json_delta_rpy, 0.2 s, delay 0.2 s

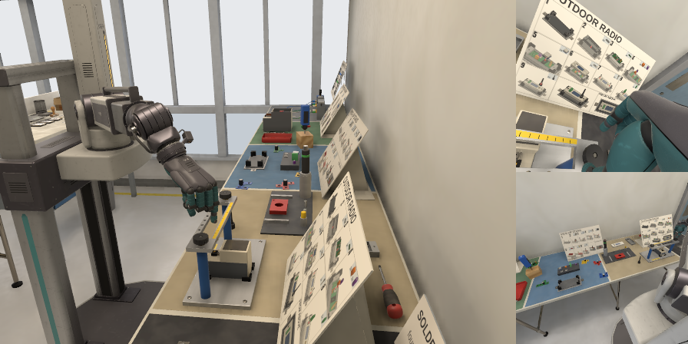R 530 -506 215, 0 0 -100, 89 -45 0, 26, tips 15 16 122, 15 79 123, 7 36 86, -8 31 78, -18 32 70. Base. Camera 767 -1250 587, -14 93 -34, 99 14 -3

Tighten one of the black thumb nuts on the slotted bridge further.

{"arm": {"position": {"x": 0.0, "y": 2.1, "z": 1.0}}, "base": {"forward": 0.0, "left": -0.8, "turn_left": 0.0}}
